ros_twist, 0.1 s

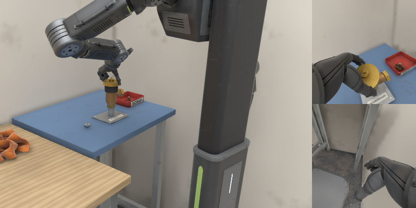R 106 -242 635, -7 36 -93, 98 -15 -13, 81, tips 13 -10 103, 18 89 104, 3 90 105, -11 90 102, -24 88 86. L 433 79 990, 9 -39 -92, -98 -21 -1, 71, tips 12 3 104, 20 -80 105, 5 -81 105, -9 -36 47, -18 -35 43. Base. Camera -701 929 1402, 67 -66 -34, -69 -72 6

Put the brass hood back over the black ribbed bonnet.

right_twist: {linear: {x: 0.000, y: 0.000, z: 0.000}, angular: {x: 0.00, y: 0.00, z: 0.00}}
right_gripper: {position: 0.081}
right_thumb: {thumb_x: 0.000, thumb_y: 0.000, thumb_z: 0.000}
right_index: {index_x: 0.000, index_y: 0.000, index_z: 0.000}
right_middle: {middle_x: 0.000, middle_y: 0.000, middle_z: 0.000}
right_ring: {ring_x: 0.000, ring_y: 0.000, ring_z: 0.000}
right_little: {little_x: 0.000, little_y: 0.000, little_z: 0.000}
left_twist: {linear: {x: 0.000, y: 0.011, z: 0.080}, angular: {x: 0.00, y: 0.00, z: 0.00}}
left_gripper: {position: 0.075}
left_thumb: {thumb_x: -0.001, thumb_y: 0.011, thumb_z: -0.001}
left_index: {index_x: 0.000, index_y: 0.000, index_z: 0.000}
left_middle: {middle_x: 0.000, middle_y: -0.011, middle_z: 0.000}
left_ring: {ring_x: 0.000, ring_y: 0.000, ring_z: 0.000}
left_little: {little_x: 0.000, little_y: 0.000, little_z: 0.000}
cmd_vel: {linear: {x: 0.000, y: 0.000}, angular: {z: 0.00}}
